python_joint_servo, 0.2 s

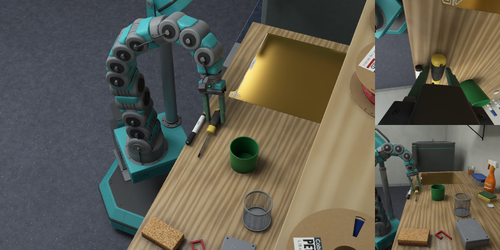R joints -54 -3 1 18 -23 35 -87, 345 190 902, 37 -6 -93, 68 70 23, 43. Torso joints 208. Camera 1454 -283 2317, -61 20 -77, 36 93 -4
arm.servo_j([-0.944, -0.056, 0.019, 0.317, -0.393, 0.614, -1.527])
arm.gripper.move(0.043)
torso.move(0.208)

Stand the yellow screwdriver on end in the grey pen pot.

arm.servo_j([-0.945, -0.056, 0.018, 0.317, -0.392, 0.613, -1.525])
arm.gripper.move(0.003)
